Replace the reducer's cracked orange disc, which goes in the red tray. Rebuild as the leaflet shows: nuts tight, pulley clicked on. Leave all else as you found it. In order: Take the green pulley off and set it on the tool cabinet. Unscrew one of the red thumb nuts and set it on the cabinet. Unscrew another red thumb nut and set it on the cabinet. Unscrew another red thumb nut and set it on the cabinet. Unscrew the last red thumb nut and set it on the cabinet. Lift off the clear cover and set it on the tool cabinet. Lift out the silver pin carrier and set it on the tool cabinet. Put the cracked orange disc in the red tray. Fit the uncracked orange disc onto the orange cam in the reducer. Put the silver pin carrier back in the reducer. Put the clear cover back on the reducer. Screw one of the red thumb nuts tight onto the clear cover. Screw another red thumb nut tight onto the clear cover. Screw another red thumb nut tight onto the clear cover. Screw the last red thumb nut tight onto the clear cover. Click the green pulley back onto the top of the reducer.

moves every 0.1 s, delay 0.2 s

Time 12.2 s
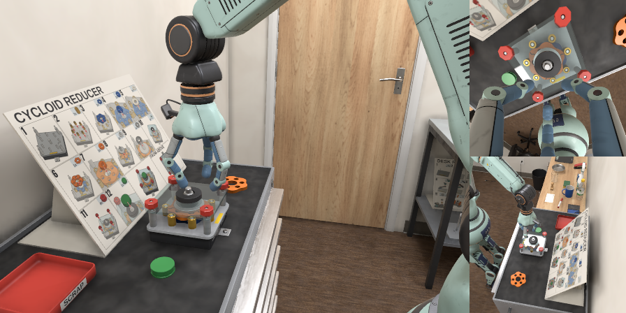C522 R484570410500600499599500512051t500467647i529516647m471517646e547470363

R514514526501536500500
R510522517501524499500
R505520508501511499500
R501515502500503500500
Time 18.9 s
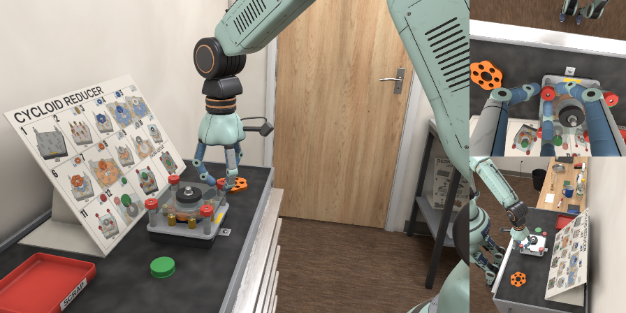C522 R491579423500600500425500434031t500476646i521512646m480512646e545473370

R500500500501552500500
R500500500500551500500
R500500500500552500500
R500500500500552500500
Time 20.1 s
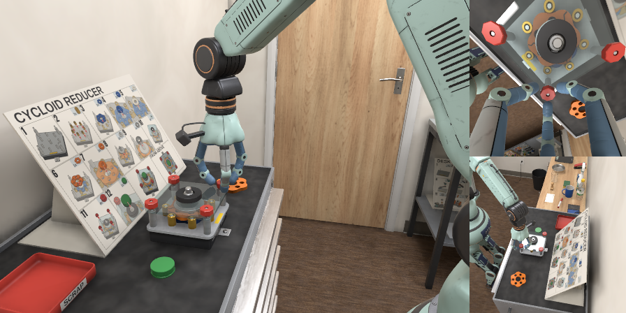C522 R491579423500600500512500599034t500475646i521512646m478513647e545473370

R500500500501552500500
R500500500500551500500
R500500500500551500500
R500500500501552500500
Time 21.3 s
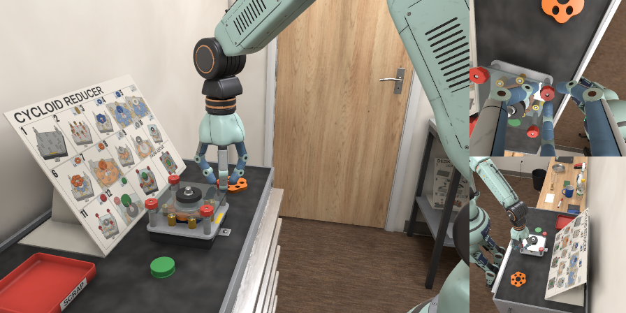C522 R491579423500600500589500454034t500475646i521512646m478513647e545473370

Rt500504500i497498500m504498500
hold
Rt500504500m504497500
Rt500504500i497498500m504497500
Rt500504500i497498500
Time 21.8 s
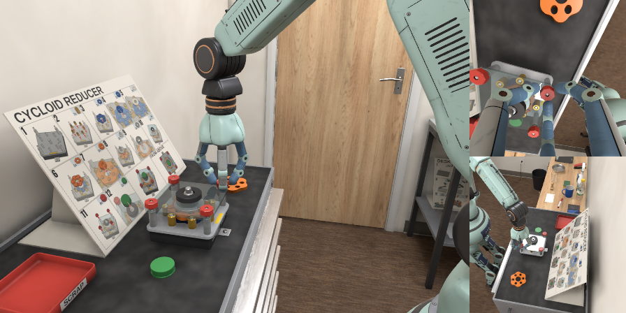C522 R491579423500600500589500454027t500479646i519511646m482511647e545473370

Ri497498500m503499500
Rt500507497i491495496m510494495
Rt500515492i482490489m520489488
R500500500500496500500t500519489i477487485m524486483
R500500500500477500500t500517491i479488487m522487485
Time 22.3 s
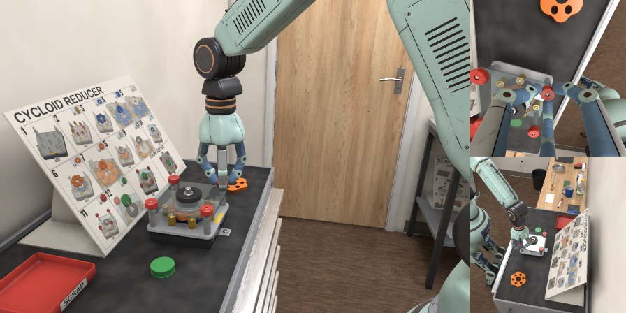C522 R491579423500600500589500454021t500482646i516509646m484509647e545473370

R500500500499457500500t500515492i482489489m520488487
R500500500499448500500t500516492i481488488m521487486
R501500500500446501500t500519490i478486485m524485483
R501500500500447501500t500521488i475485482m527484480
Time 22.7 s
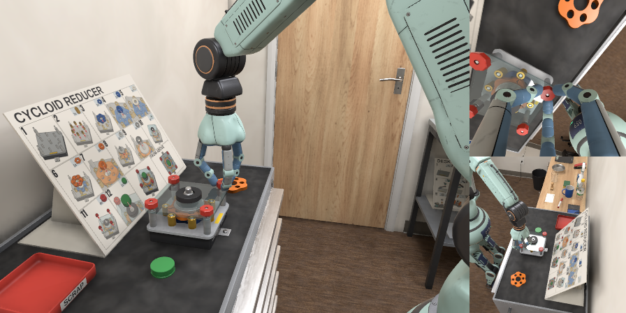C522 R491579423500600500600500506019t500483646i515509645m485509646e544473370

R500500500500447500500t500522487i474484481m528483479
R500500500500446500500
R500499500499446500500
R501499500499446500500
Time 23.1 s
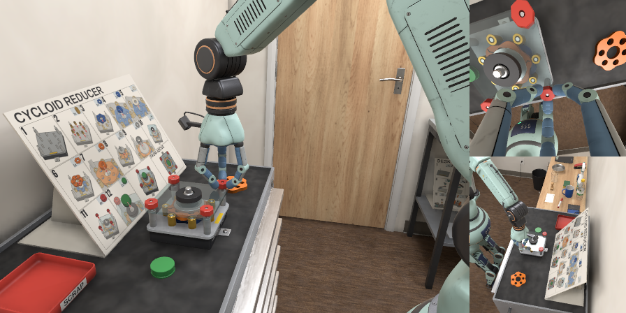C522 R491579423500600500565500576018t500483645i515509645m485509645e545473370

R501499500500445500500
R501499500500445500500
R501499500500447500500
R501499500500446500500
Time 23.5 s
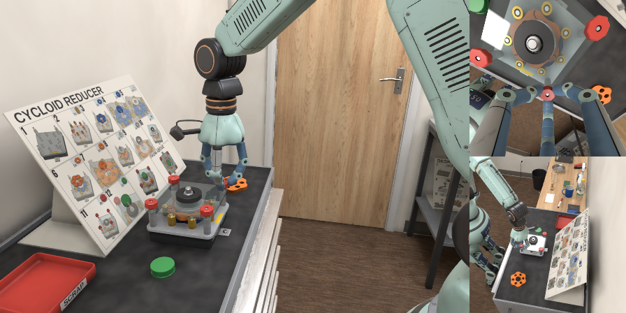C522 R491579423500600500490500600018t500483645i515509645m486509645e545473370

R501499500500445500500
R501499500500446500500
R501499500499446500500
R501499500499445500500
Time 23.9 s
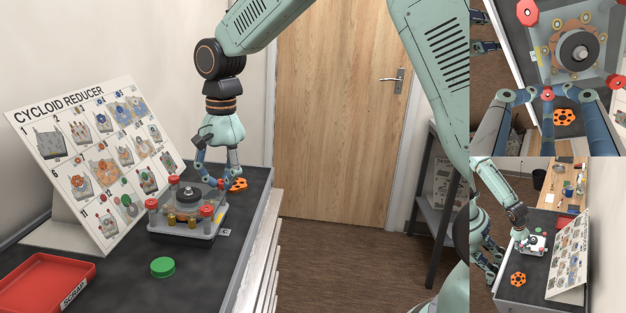C522 R491579423500600500422499562018t500483645i515509645m486509645e545473370

R501499500500447500500m526482479
R501499500500446500500
R501499500500446500500
R501499500500446500500
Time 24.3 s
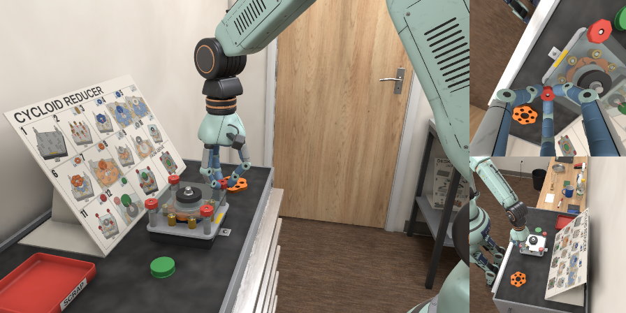C522 R491579423500600500400500496018t500483645i515509645m486509645e545473370

R501499500500446500500
R500499500500446500500
R500499500500446500500
R500499500500447500500
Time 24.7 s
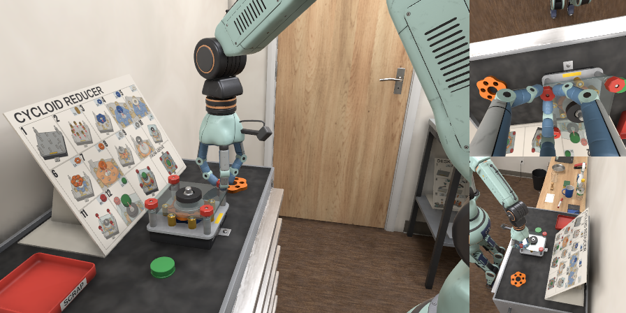C522 R491579423500600500443500418018t500483645i515509645m485509645e545473370

R500499500500445500500
R500499500500445500500
R500499500500449500500
R500499500500468500500
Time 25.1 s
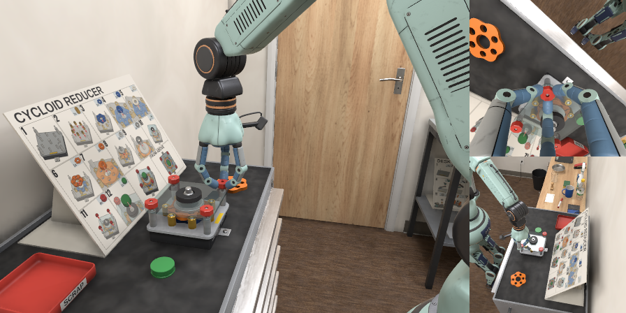C522 R491579423500600500519500402018t500483645i515509645m485509645e545473370

R500499500500488500500
hold
hold
R500499500500502500500t500517491i480487487m521486486
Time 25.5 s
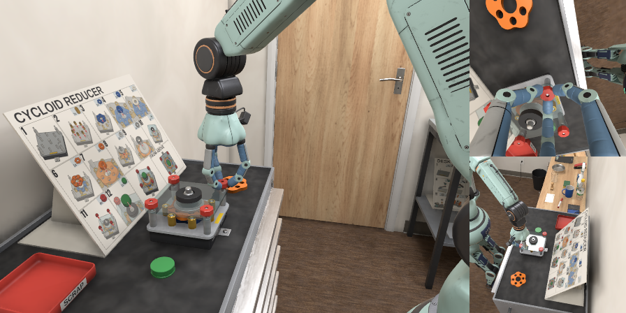C522 R491579423500600500546500411018t500483645i515509645m485509645e545473370

R500499500500504500500t500506497i493495496m508495496
R500499500500513500500t500499500i501501500m499500500
R500499500500524500500t500497500i502502500m497501500
R500500500500536500500t500496500i503503500m496502500
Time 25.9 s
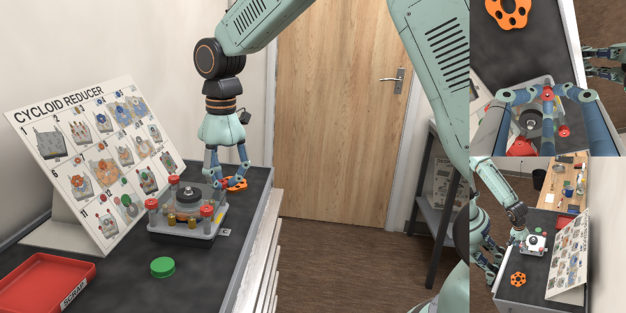C522 R491579423500600500538500407021t500482646i516509645m485510646e545473370

R500500500500546500500
R500500500500551500500i502501500
R500500500500552500500t500498500i502501500m497501500
R500500500500553500500t500498501i502501501
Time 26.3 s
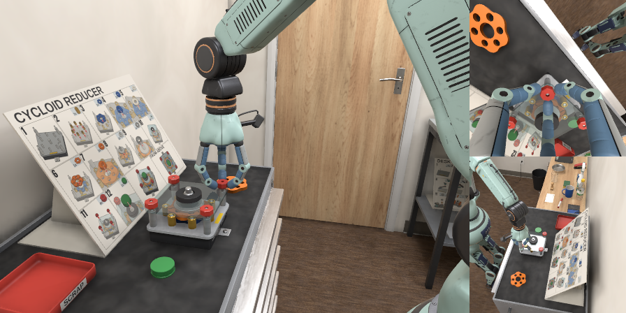C522 R491579423500600500476500403028t500478646i519512645m481511646e545473370

R500500500500552500500t500498501i502501501
R500500500500552499500t500498501m498501501
R500500500500552499500
R500500500500552500500i501500500
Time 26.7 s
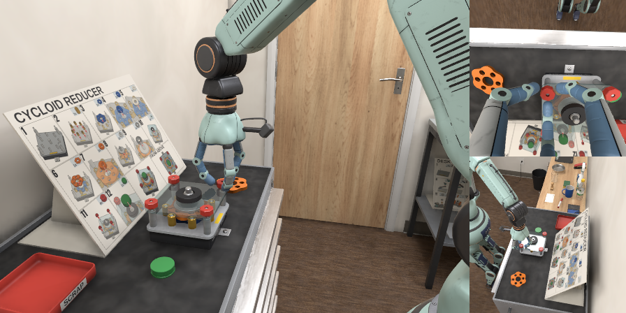C522 R491579423500600500420500440032t500476646i521512646m479512646e545473370

R500500500501552500500
R500500500500551500500
R500500500500553500500
R500500500500552500500
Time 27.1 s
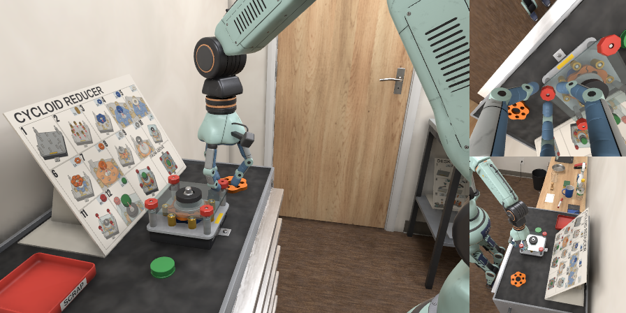C522 R491579423500600500403500524034t500475647i522512646m478513647e545473370

R500500500500552500500
R500500500500551500500
R500500500500551500500
R500500500501552500500
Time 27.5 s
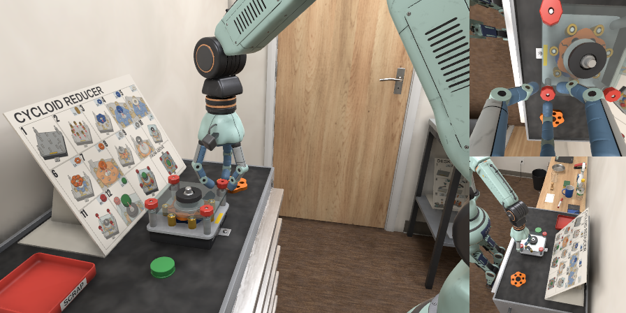C522 R491579423500600500448500585034t500475647i522512646m478513647e545473370

R500500500501551500500
R500500500500552500500
R500500500500551500500
R500500500500551500500
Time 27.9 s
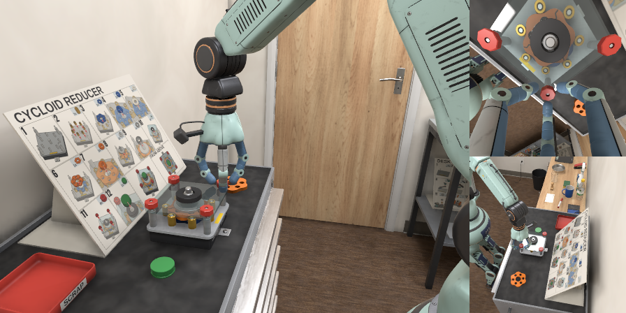C522 R491579423500600500514500599034t500475647i522512646m478513647e545473370

R500500500500552500500
R500500500500552500500
R500500500500553500500
R500500500500552499500
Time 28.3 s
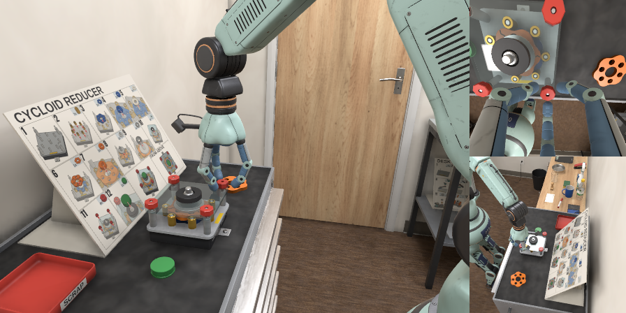C522 R491579423500600500585500553034t500475647i522512646m478513647e545473370

R500500500501551499500
R500500500501551500500
R500500500500548500500
R501500500500531500500
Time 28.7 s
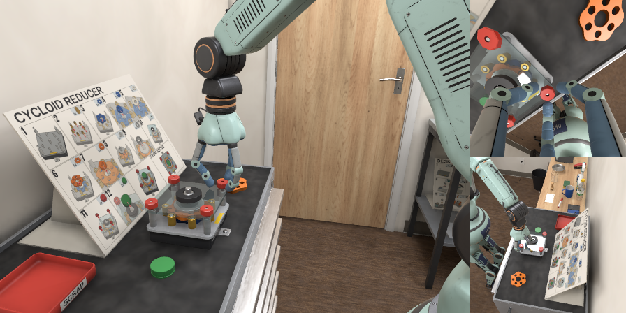C522 R491579423500600500599500489034t500475647i522512646m478513647e545473370

hold
hold
hold
Rt500505500i497498501m505497500
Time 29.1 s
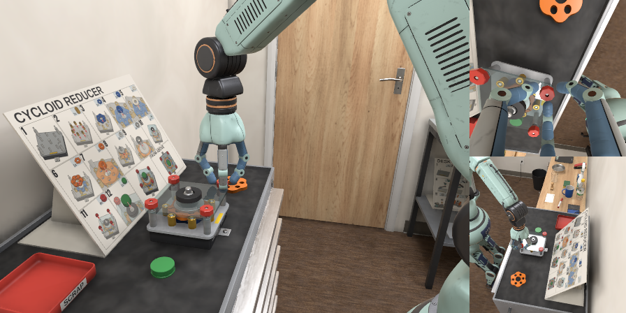C522 R491579423500600500588500453034t500475647i522512646m478513647e545473370

hold
Rt500505500i496498500m505497500
Rt500504500i495497500m504498500
Rt500507497i491495496m508495496
Rt500515493i481489490m519489489
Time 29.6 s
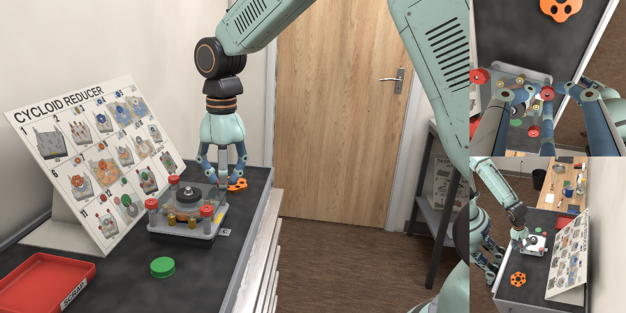C522 R491579423500600500589500454024t500480647i518510647m483510647e545473370

Rt500517491i481489488m521488487
Rt500515493i483490490m518489489
R500500500500488500500
R500500500500467500500t500515493i484490490
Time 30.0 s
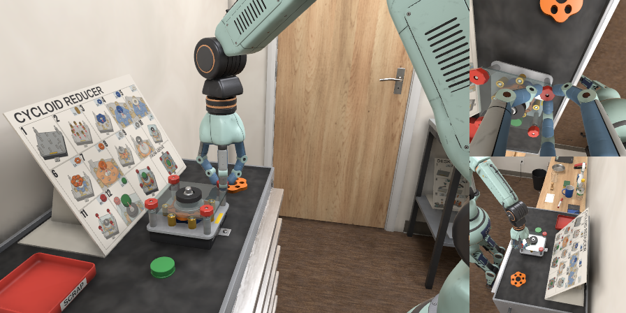C522 R491579423500600500589500454019t500482646i514509646m485509646e545473370

R499500500500452500500
R499500500500447500500t500516492i483488489m519488488
R499500500500446500500t500518491i480487487m522486486
R500500500499446500500t500519489i478485484m524485483
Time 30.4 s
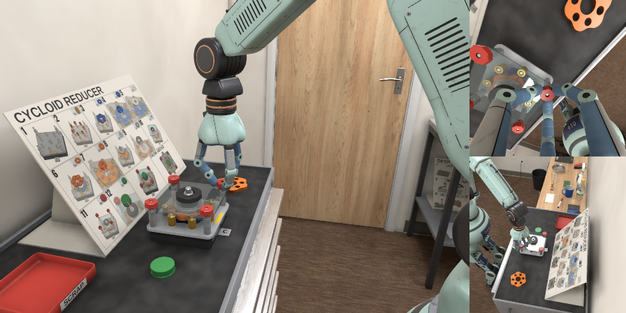C522 R491579423500600500600500504019t500483646i514509646m485509646e545473370

R500500500499445500500t500520488i477485483m525484482
R500500499500446500500t500520489m524485483
R500500499500446500500t500521488i477484483m525484481
R500500500499446500500t500522487i475483481m527483480
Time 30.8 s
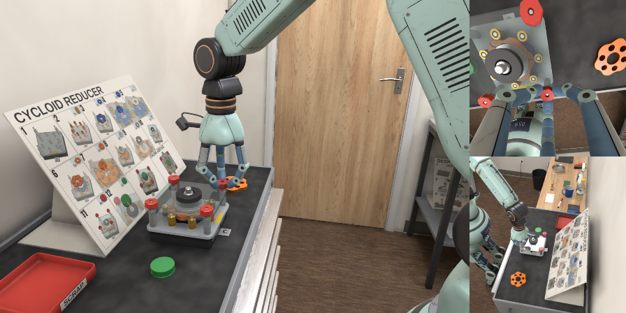C522 R491579423500600500566500575018t500483646i514509645m485509646e545473370

R500500500499447500500t500523487
R500500499500446500500
R500500499500445500500m527482480
R500500500499446500500
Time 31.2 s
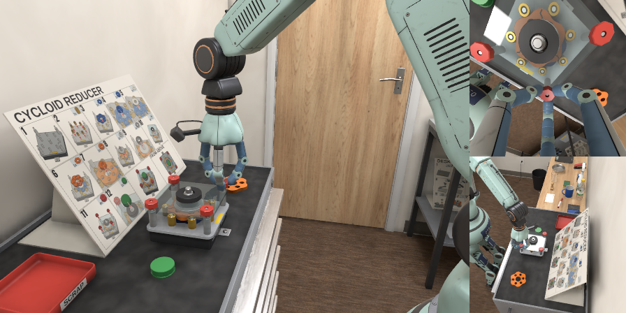C522 R491579423500600500481500598018t500483645i514509645m486509645e545473370

R501500500499445500500
R501500500500446500500
R500500500500447500500
R500499500500447500500
